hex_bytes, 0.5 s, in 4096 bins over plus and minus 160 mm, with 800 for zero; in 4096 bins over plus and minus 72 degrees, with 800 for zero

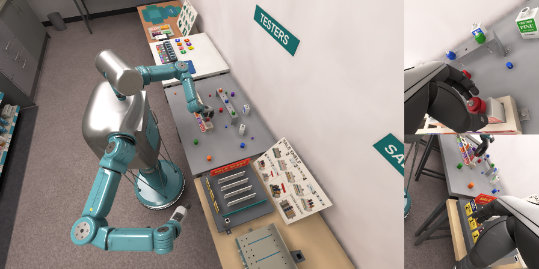R -115 927 166, 0 100 0, 42 0 91, 96, tips 15 -12 123, 21 106 124, 4 106 125. L 20 1017 829, 1 100 0, -69 0 -72, 35, tips 15 -22 125, 24 -72 125, 6 -72 126. Base. Camera 1114, -2 83 56, 100 2 0

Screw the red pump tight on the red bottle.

8008008008008008000008008008008008008008008008007FB7FD7FC802800829BF27FE7AC80180084480080084E801800800800
